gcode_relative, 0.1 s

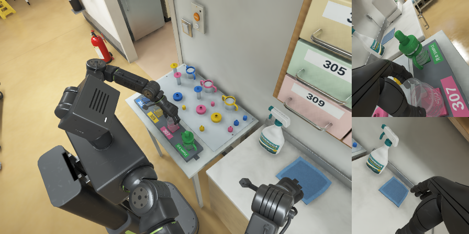R 376 -426 314, 0 0 -100, 100 0 0, 81, tips 13 -10 103, 18 89 104, 3 90 105, -11 90 102, -24 88 86. L 364 155 91, 0 0 -100, -32 95 0, 42, tips 12 -8 104, 20 -63 105, 6 -63 105, -9 -36 47, -18 -35 43. Base. Camera 101 -452 1009, 26 54 -80, 79 -60 -15

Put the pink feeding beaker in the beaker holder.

T2 G91 G1 X0.0 Y-0.2 Z-0.6 A0.0 B0.0 C0.0 S27.0
